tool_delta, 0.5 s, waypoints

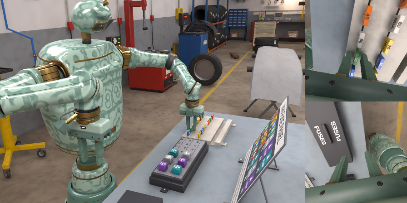R -180 397 679, -1 100 1, -92 -1 39, 40. L 181 577 1267, 0 100 0, 90 0 -44, 22. Base. Camera 618, -1 32 95, 100 3 0

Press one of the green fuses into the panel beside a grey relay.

R500500501 L500500500501501499478 B500500500
